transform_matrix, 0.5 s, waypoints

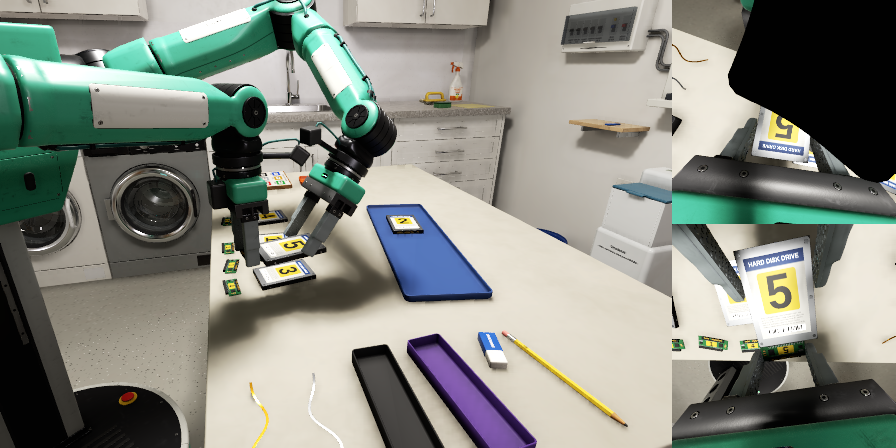R 468 235 896, 1 -1 -100, 90 -44 2, 54. L 514 310 901, -26 -55 -80, -90 44 -2, 69. Camera 908 -124 1163, -55 74 -38, 80 60 0
right matrix: 0.435 0.900 0.012 0.468 0.900 -0.435 -0.012 0.235 -0.006 0.016 -1.000 0.896; gripper: 0.054
left matrix: -0.363 -0.896 -0.256 0.514 -0.710 0.444 -0.547 0.310 0.603 -0.016 -0.797 0.901; gripper: 0.069

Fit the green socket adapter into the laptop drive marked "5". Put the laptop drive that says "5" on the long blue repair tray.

right matrix: 0.444 0.896 0.022 0.471 0.896 -0.444 0.010 0.241 0.019 0.015 -1.000 0.897; gripper: 0.044
left matrix: -0.357 -0.896 -0.265 0.511 -0.698 0.444 -0.562 0.304 0.621 -0.015 -0.784 0.900; gripper: 0.059
